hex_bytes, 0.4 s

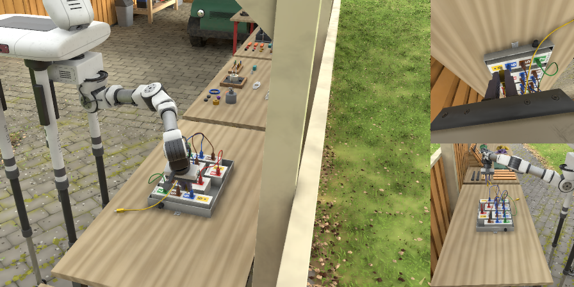R -85 857 1230, 12 91 40, -96 1 27, 12. Base. Camera 1026, 1 48 88, 100 -2 0

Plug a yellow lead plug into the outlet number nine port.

62668AB888185BD822FFF800800800
